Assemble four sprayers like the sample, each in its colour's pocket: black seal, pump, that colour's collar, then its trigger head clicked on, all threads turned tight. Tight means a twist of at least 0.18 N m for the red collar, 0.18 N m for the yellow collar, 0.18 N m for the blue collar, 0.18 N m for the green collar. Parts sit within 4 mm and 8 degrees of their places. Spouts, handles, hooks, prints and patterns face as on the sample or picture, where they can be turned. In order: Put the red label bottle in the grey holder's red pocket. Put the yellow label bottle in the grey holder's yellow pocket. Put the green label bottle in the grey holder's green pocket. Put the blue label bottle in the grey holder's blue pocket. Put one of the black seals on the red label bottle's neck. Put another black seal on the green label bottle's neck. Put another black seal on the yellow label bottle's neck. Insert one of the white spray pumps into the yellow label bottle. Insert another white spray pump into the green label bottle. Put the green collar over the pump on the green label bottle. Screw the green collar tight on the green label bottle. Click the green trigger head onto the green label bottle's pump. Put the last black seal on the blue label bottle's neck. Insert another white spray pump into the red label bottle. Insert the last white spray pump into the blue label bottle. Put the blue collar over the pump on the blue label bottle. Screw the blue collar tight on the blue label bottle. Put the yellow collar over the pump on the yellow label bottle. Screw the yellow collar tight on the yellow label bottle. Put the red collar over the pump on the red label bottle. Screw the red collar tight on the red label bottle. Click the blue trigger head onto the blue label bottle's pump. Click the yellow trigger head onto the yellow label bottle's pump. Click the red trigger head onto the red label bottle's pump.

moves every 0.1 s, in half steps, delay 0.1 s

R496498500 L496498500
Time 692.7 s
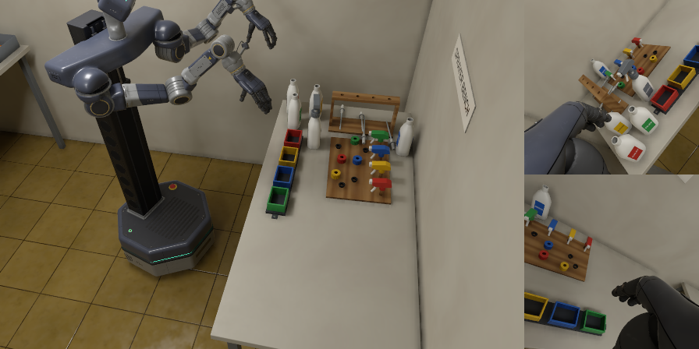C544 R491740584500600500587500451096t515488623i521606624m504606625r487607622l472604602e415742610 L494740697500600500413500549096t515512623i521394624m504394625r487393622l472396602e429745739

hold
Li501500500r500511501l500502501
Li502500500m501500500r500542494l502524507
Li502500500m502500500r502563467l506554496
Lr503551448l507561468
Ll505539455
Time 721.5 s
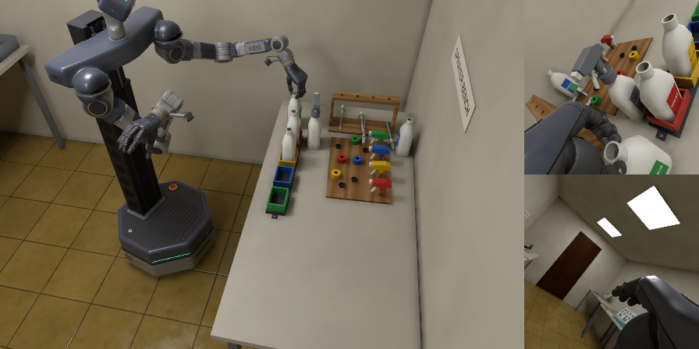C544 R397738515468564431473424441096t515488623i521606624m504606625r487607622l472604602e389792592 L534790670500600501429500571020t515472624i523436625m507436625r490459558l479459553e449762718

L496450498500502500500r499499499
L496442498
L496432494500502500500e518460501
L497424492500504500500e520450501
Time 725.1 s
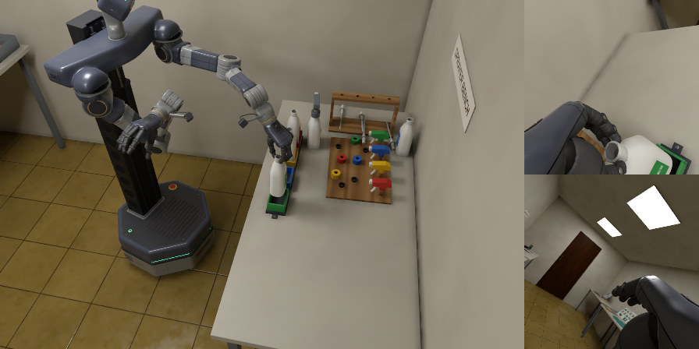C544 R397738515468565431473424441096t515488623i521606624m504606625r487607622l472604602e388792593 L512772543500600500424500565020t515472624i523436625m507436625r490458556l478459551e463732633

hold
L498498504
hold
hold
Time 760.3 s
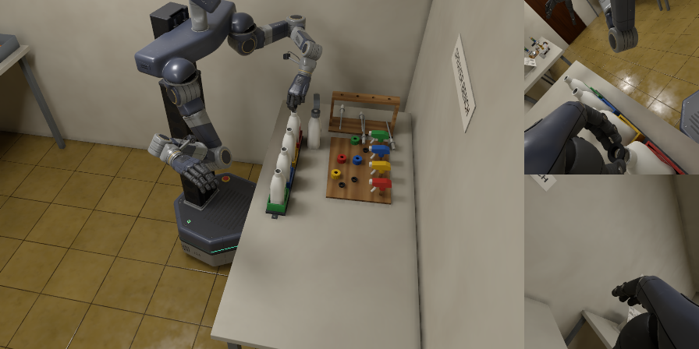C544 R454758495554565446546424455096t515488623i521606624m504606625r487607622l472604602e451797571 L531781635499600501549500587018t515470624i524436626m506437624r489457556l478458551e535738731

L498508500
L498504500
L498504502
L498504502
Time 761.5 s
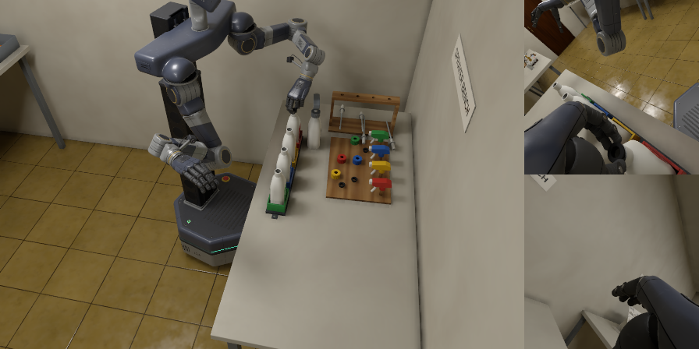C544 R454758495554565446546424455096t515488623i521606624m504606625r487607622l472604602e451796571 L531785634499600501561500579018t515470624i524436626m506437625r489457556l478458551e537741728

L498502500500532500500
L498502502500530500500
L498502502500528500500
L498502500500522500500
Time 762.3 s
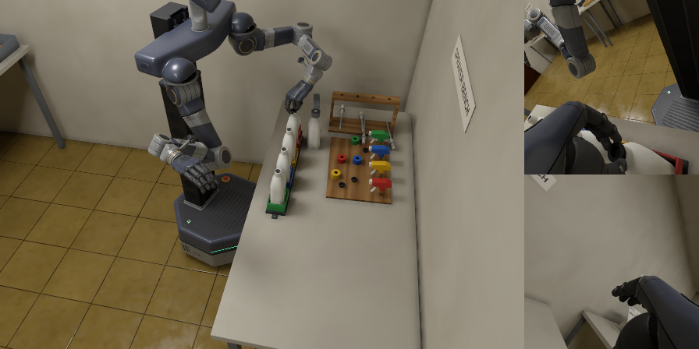C544 R454758495554565446546424455096t515488623i521606624m504606625r487607622l472604602e451797571 L531785634498600501584501554018t517470624i524436626m506437625r489457556l478458551e542742719

L498508502
L500510502
L500510502
hold
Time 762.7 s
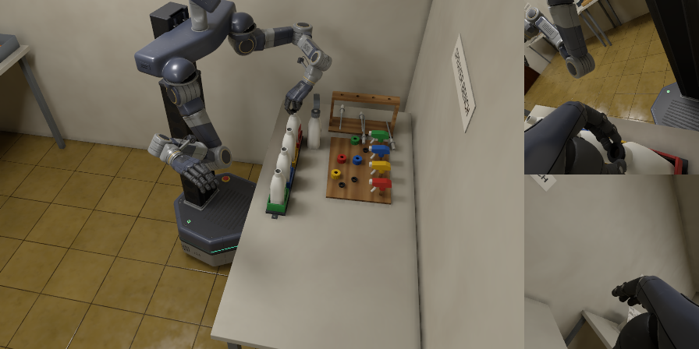C544 R454758495554565446546424455096t515488623i521606624m504606625r487607622l472604602e451797571 L531786634499600501585500553018t516470624i524437625m506437625r489457556l478458551e542742719

hold
Lt500493498i500504499m500502499
L500504502t501500500i500500501m500501500
L500502502t500501500i500498500m500498500
L500498502t500503500i499497500m500497500
L498490502500498498500t500504500i500496499m500496500
L498478500500496498500t500507500i500493499m500492500r500501502l500501501e502484502
L498474500500490500500i500494500m500493501r501503503l501502505e500480506
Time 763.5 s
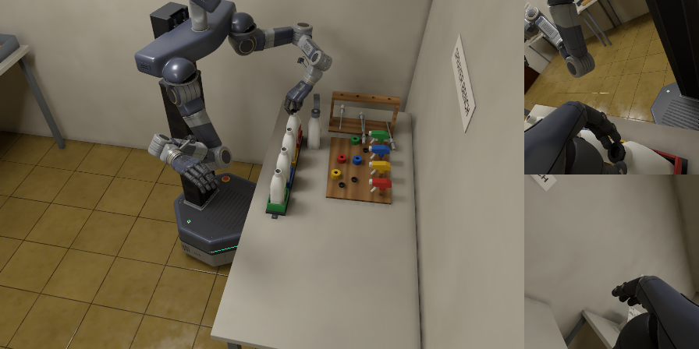C544 R454758495554565447546424455096t515488623i521606624m504606625r487607622l472604602e451797571 L531785634500600501584500554025t515474624i523433625m506434624r489457556l478458551e542742720

L498476498500482500500r500502506l500501503
L500476494500478500500r500501504l501502506
L503474490500474500500
L507474484500470500500r500500502
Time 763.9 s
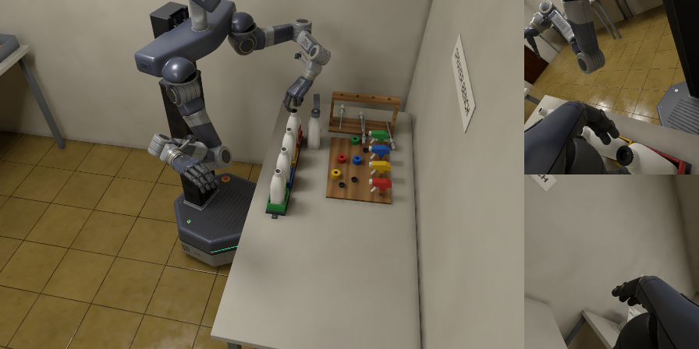C544 R454758495554565446546424455096t515488623i521606624m504606625r487607622l472604602e451796571 L531780634500600501577500563036t515479624i523427625m506428625r490460561l478460555e541738721

L510478477498466500500r500500502l501500502e500478502
L512484469498464500500r500500502
L514488465500464500500r500500502
L515494463500464500500r500500502
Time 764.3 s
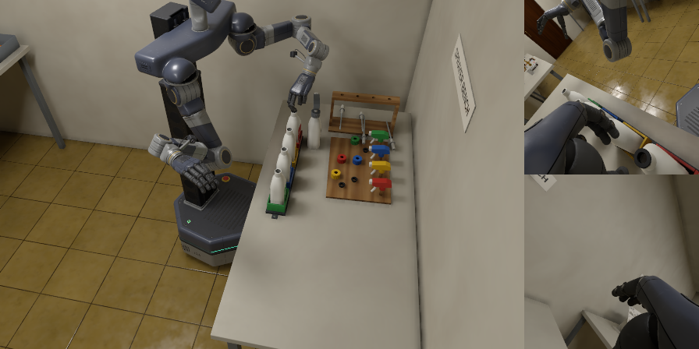C544 R454758495554565446546424455096t515488623i521606624m504606625r487607622l472604602e451797571 L533775629499600501562500579037t515479624i523427625m506428625r490460563l479461559e541734722

L515500463500464498500r500500502
L515502463498464498500e507480484
L517504461498464500500e507476486
L517506461500462500500
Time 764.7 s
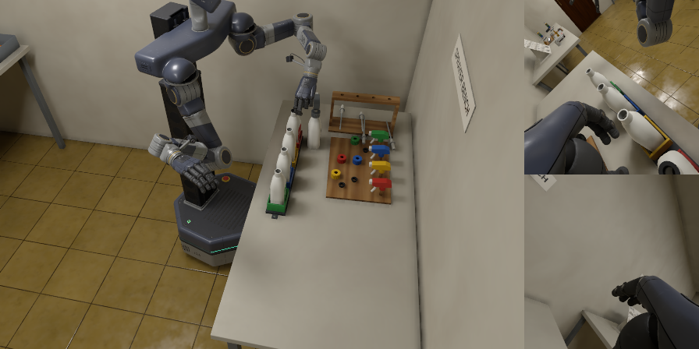C544 R454758495554565446546424455096t515488623i521606624m504606625r487607622l472604602e451797571 L537775620499600501534499594037t515479624i523427625m506428625r490460566l479461559e543730719

L517508463500462498500
L517508463498464498500
L517510463498464500500
L521512463500464500500
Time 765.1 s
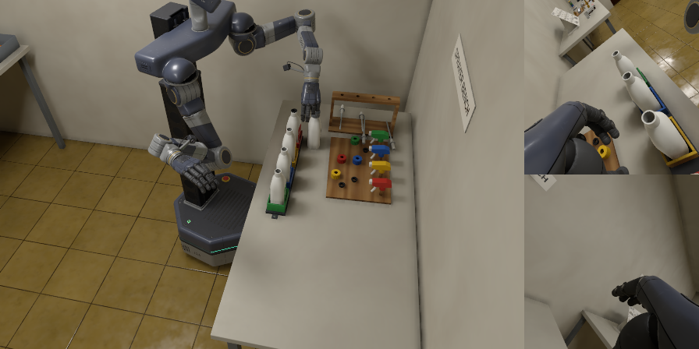C544 R454758495554565446546424455096t515488623i521606624m504606625r487607622l472604602e451797571 L542777611500600500507500600037t515479624i523427625m506428625r490460566l479461559e545725714

L523514463500464500500e509470459
L523514463500462498500
L523514463498462498500
L525516464498464500500
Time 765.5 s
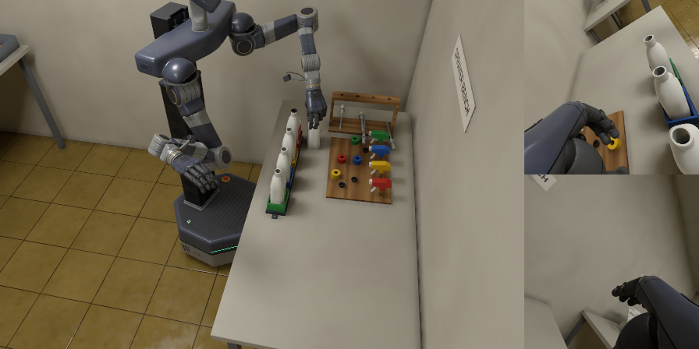C544 R454758495554565446546424455096t515488623i521606624m504606625r487607622l472604602e451797571 L547780602500600501479499598037t515479624i523427625m506428625r490460566l479461559e547718706

L527518464500464500500
L528520466500462500500
L528518466498462498500
L529520464498462498500e504502442
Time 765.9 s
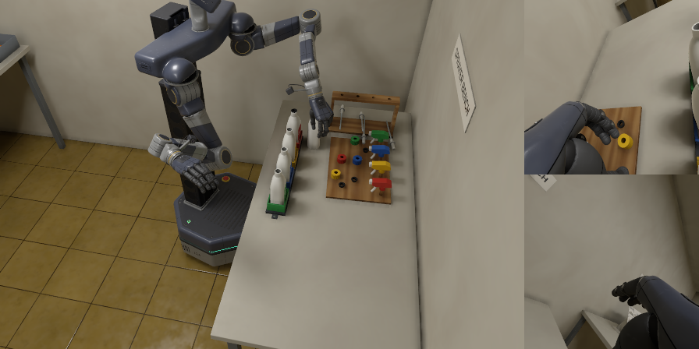C544 R454758495554565446546424455096t515488623i521606624m504606625r487607622l472604602e451797571 L553784594499600500452499588037t515479624i523427625m506428625r490460566l479461559e549717695

L529522464500464500500e502506440
L529522464500464500500e500512440
L531524464500462500500e497514434
L531524462500462498500
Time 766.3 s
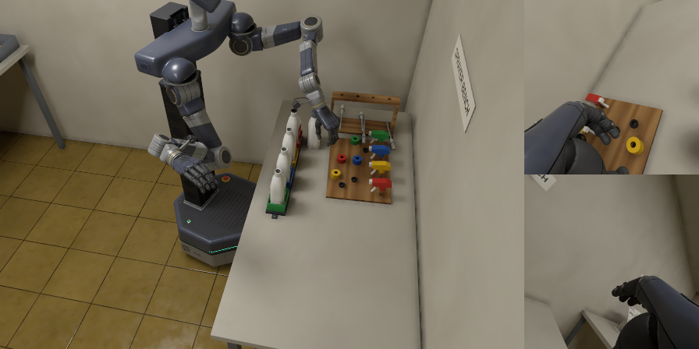C544 R454758495554565447546424455096t515488623i521606624m504606625r487607622l472604602e451797571 L560789586499600500430500571037t515479624i523427625m506428625r490460566l479461559e549719682

L531528462500464498500
L531530464500464498500
L533532464500464498500
L531534464498464500500
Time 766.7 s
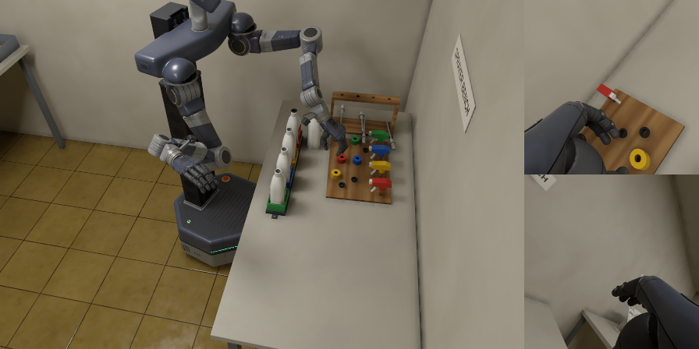C544 R454758495554565446546424455096t515488623i521606624m504606625r487607622l472604602e451797571 L568795577500600500412500548037t515479624i523427625m506428625r490460566l479461559e548724667

L531538464498464500500
L528544466500464498500e463536423
L526546470500466498500
L520544475500470498500
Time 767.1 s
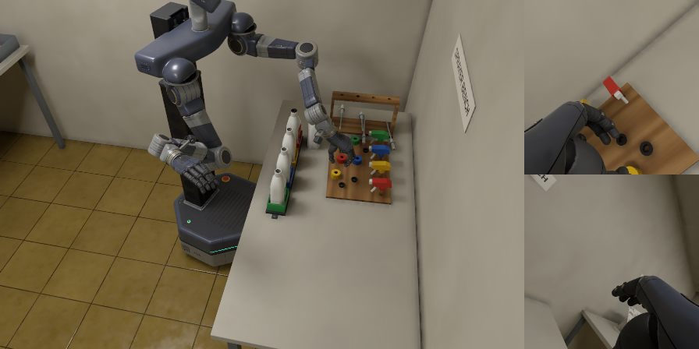C544 R454758495554565446546424455096t515488623i521606624m504606625r487607622l472604602e451796571 L575804569500600500402500522037t515479624i523427625m506428625r490460566l479461559e542732651

L513544485500474498500
L508536495498480498500
L504526500498486500500
L502514502500492500500
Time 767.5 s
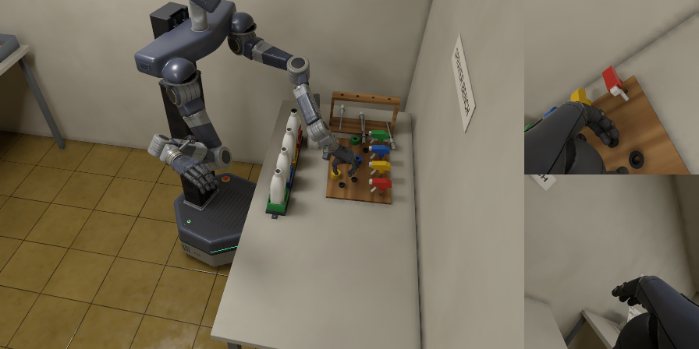C544 R454758495554565447546424455096t515488623i521606624m504606625r487607622l472604602e451796571 L578814564501600501400500502037t515479624i523427625m506428625r490460566l479461559e533740639

L498504502
hold
hold
hold
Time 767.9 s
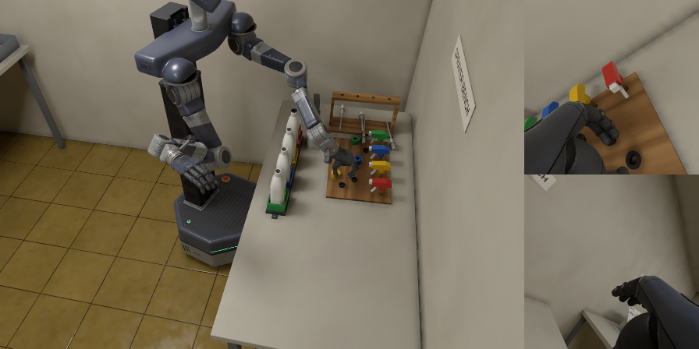C544 R454758495554565447546424455096t515488623i521606624m504606625r487607622l472604602e451796571 L578816564500600501400500499037t515479624i523427625m506428625r490460566l479461559e531742637

hold
L500496502
hold
L500498504
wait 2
L496516502498500500500i500501500m500501500
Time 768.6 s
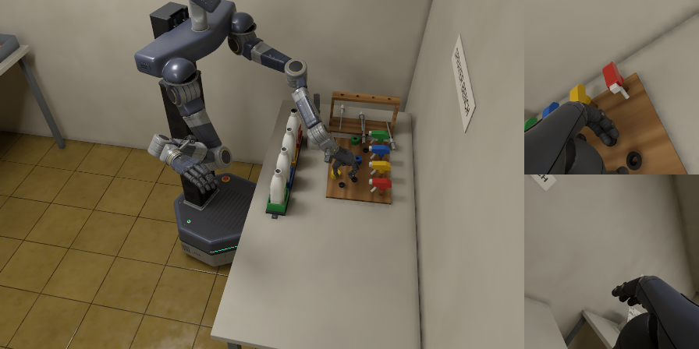C544 R454758495554565447546424455096t515488623i521606624m504606625r487607622l472604602e451796571 L579816564500600501400500499037t515479624i523427625m506428625r490460566l479461559e531742638

L494534502t500496500i500503500m500503500r500500499
L496544504t500501501i500501500m501500500r500500501
L498544504t499500501m500499500r500500501
L498536504i500499500
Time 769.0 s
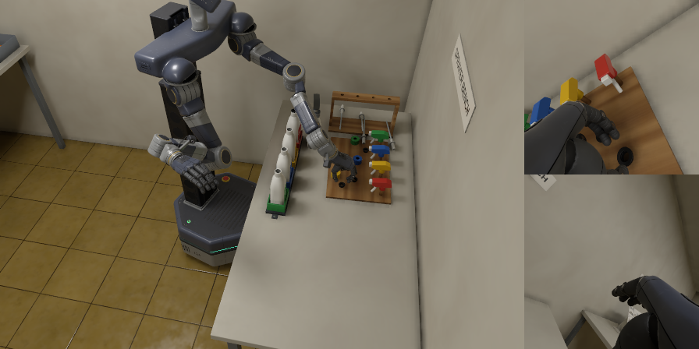C544 R454758495554565447546424455096t515488623i521606624m504606625r487607622l472604602e451796571 L578824564500600500400500499034t515479624i523429625m507429625r490460566l479461559e529746636

L498524502
L500512504
hold
hold
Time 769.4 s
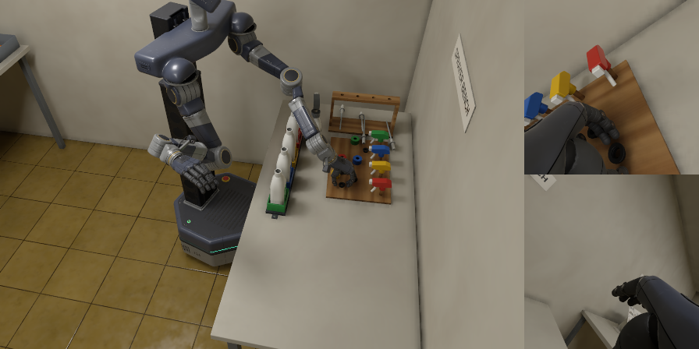C544 R454758495554565447546424455096t515488623i521606624m504606625r487607622l472604602e451796571 L578829564500600500400500499036t515479625i523428625m506428625r490460567l479461559e526750635

hold
Lt500493500i500505500m500509500
Lm500510500
Lt500493500i500505500m500505500
Lt500494500i500505500m500504500
Lt500498500i500503500m500501500
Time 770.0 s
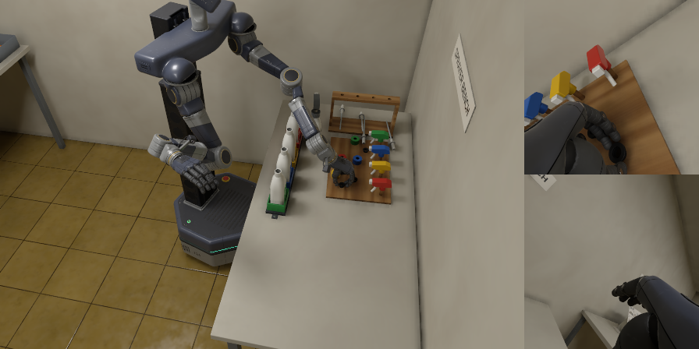C544 R454758495554565447546424455096t515488623i521606624m504606625r487607622l472604602e451796571 L578829564500600500400500499023t515472625i523433626m506436626r490460567l479461559e526750635

Lt501494498i500503499m500504499r500500499
Lt502488496i499505498m500506497r500500497l500500498
Lt502486495i499506498m500506497
Lt501486496i499507498m500506498r500500497l501500497
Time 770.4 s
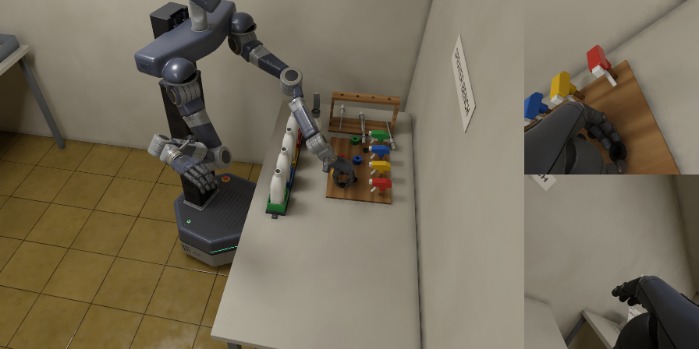C544 R454758495554565447546424455096t515488623i521606624m504606625r487607622l472604602e451796571 L578829564500600500400500499018t515470624i524434625m506438625r490460565l479461559e526750635

Lt501486496i499508498m500507498r500500497
Lr500500497l501499497
Lr500500497
hold
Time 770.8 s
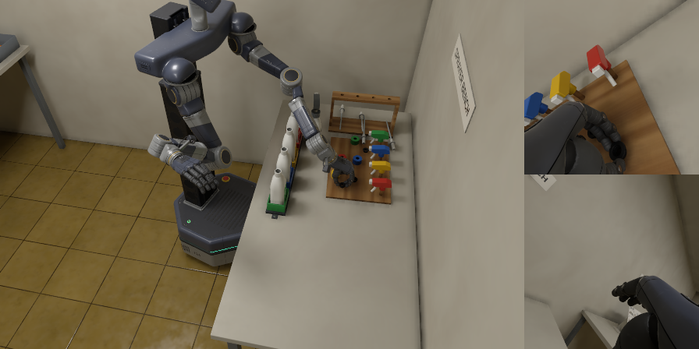C544 R454758495554565447546424455096t515488623i521606624m504606625r487607622l472604602e451796571 L578829564500600500400500499017t515469624i524435625m506438625r490460562l479461556e526750635

L498494504i499508498r500499497l500500498
L498484504
L496474502498504500500
L488466497498508502500r500499498l500499498e521472511
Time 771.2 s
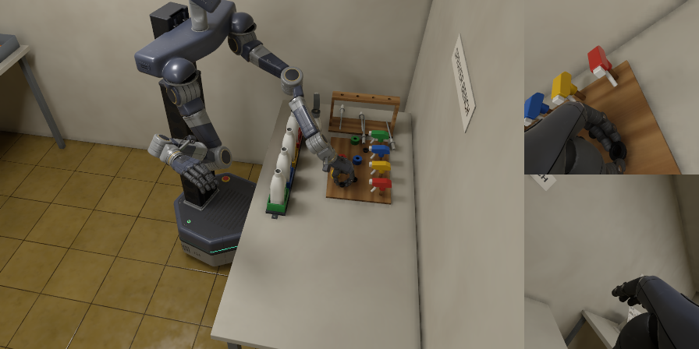C544 R454758495554565447546424455096t515488623i521606624m504606625r487607622l472604602e451796571 L578827564501600500400501499017t515469624i524435625m506438625r490460559l479460553e527749635

L478460494500512500500
L469456490500516500500
L461450485500520500500r499499499l500499499
L457444485500524500500
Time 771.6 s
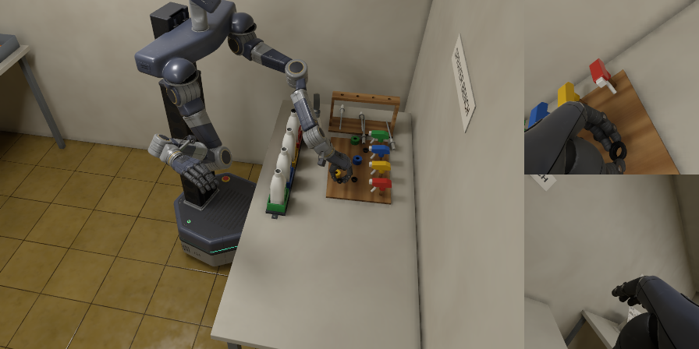C544 R454758495554565447546424455096t515488623i521606624m504606625r487607622l472604602e451797571 L574819562500600499400500508017t515469624i524435625m506438625r490459557l479459551e533742639

L451438483500526500500
L443434478500528502500e509456509
L438428476500532502500e508454505
L432424473500534500500e502456502
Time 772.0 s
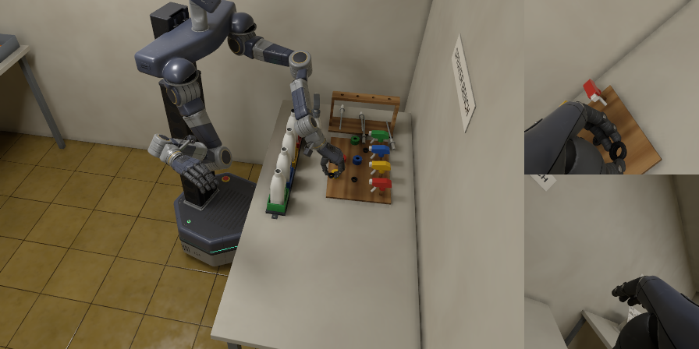C544 R454758495554565447546424455096t515488623i521606624m504606625r487607622l472604602e451797571 L563806558500600499404500527017t515469624i524435625m506438625r490458556l478458551e536734642

L430424473500534500500e498458500
L428424473500536500500
L422430475500536500500
L413440476500536502500
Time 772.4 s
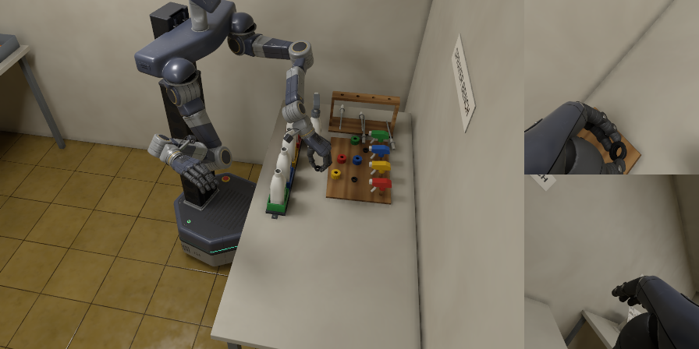C544 R454758495554565447546424455096t515488623i521606624m504606625r487607622l472604602e451796571 L548789551501600499415501552017t515469624i524435625m506438625r490458556l478458551e536724643

L409452480500538502500e490476493
L405466485498536500500e490480493
L408478490498532500500e489488489
L418486492500530500500
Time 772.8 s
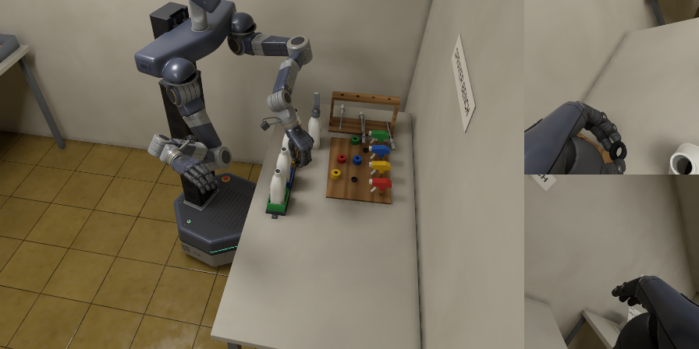C544 R454758495554565447546424455096t515488623i521606624m504606625r487607622l472604602e451797571 L528779546500600499432501574017t515469624i524435625m506438625r490458556l478458551e534718641

L434494493500524500500
L450500497500518502500
L470504500500512502500
L488502501
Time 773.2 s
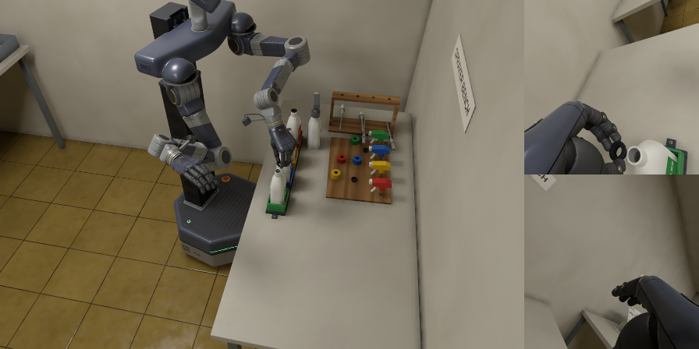C544 R454758495554565447546424455096t515488623i521606624m504606625r487607622l472604602e451797571 L514777544500600499446501584017t515469624i524435625m506438625r490458556l478458551e532718639

hold
hold
hold
hold
L502514502498500496500
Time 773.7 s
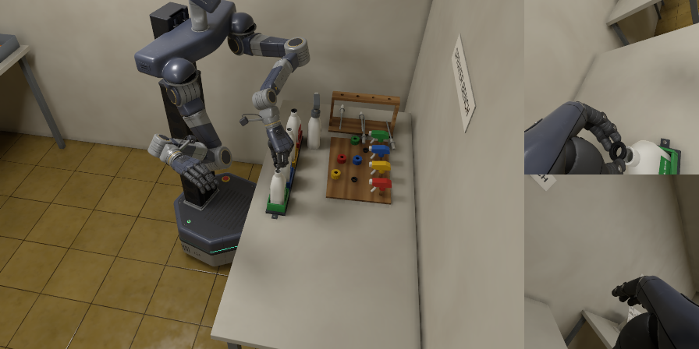C544 R454758495554565447546424455096t515488623i521606624m504606625r487607622l472604602e451797571 L511778543499600499449500586017t515469624i524435625m506438625r490458556l478458551e532719638

L504528502496500494500
L502524502
L502512504t503486496m499507497r500499500
L500506504
